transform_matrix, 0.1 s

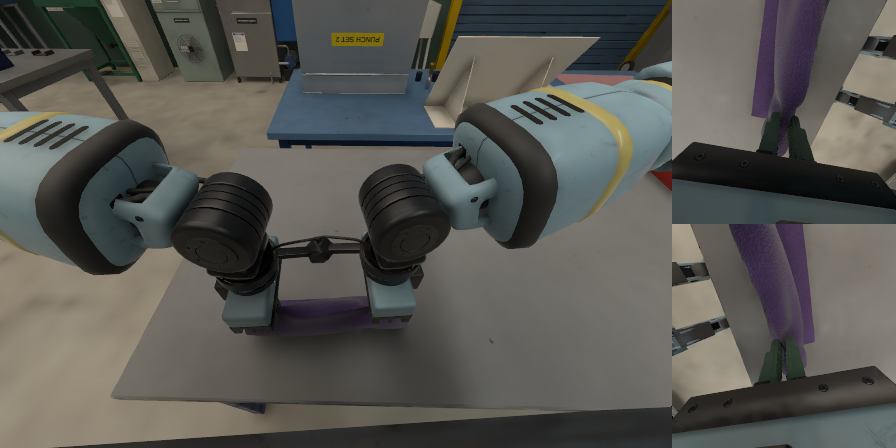R 361 -76 105, 0 -1 -100, 100 1 0, 7. L 359 88 104, 0 0 -100, -100 0 0, 14. Base. Head -3 48. Camera 204 -4 477, 67 -3 -74, -5 -100 0
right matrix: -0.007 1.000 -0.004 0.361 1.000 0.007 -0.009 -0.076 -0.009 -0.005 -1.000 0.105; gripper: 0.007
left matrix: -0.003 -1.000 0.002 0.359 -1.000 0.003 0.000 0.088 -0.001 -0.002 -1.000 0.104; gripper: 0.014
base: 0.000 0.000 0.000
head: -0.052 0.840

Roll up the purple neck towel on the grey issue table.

right matrix: -0.008 0.999 -0.039 0.358 1.000 0.007 -0.007 -0.077 -0.007 -0.039 -0.999 0.102
left matrix: -0.003 -0.999 -0.032 0.357 -1.000 0.003 0.002 0.088 -0.002 0.032 -0.999 0.101; gripper: 0.007
